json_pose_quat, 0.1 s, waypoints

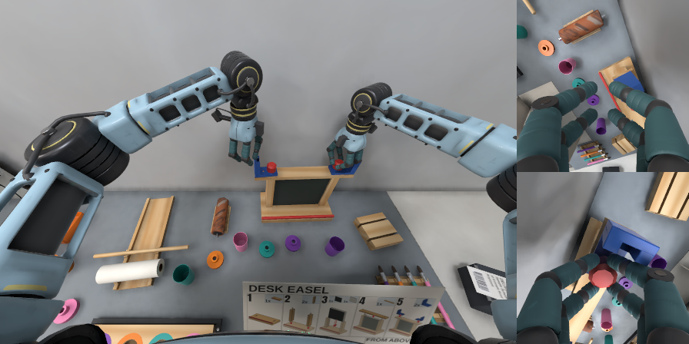R 552 -279 272, 1 -1 -100, -89 -45 0, 7, tips 19 -11 130, 19 12 130, -19 12 130, -19 -12 130. L 501 32 347, 0 0 -100, 91 -42 0, 12, tips 19 14 131, 19 -14 131, -19 -14 131, -19 14 131. Base. Head 0 48. Camera 134 -1 690, 67 0 -74, 0 -100 0
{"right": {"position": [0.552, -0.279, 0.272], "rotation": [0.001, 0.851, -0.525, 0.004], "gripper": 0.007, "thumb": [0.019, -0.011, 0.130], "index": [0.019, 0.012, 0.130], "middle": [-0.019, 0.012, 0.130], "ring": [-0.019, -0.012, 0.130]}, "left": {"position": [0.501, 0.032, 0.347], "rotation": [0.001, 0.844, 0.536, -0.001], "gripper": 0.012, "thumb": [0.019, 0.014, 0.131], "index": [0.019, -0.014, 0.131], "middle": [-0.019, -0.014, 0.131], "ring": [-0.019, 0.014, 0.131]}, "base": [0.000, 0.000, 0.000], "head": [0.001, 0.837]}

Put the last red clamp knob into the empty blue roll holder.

{"right": {"position": [0.550, -0.279, 0.270], "rotation": [-0.001, 0.851, -0.525, 0.000], "gripper": 0.000, "thumb": [0.018, -0.003, 0.127], "index": [0.020, -0.003, 0.123], "middle": [-0.018, -0.003, 0.123], "ring": [-0.018, 0.004, 0.123]}, "left": {"rotation": [0.000, 0.842, 0.539, -0.002], "ring": [-0.019, 0.015, 0.131]}, "head": [0.004, 0.837]}
